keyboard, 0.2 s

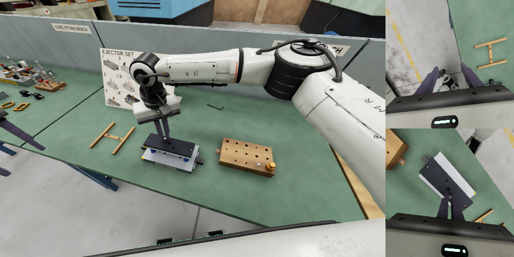R -107 394 300, 0 100 0, -92 0 -38, 9. L -474 322 173, 0 100 0, 39 0 92, 72. Base. Head -7 49. Camera 493, 0 75 66, 100 0 0

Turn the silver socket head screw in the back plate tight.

R> e25 x9
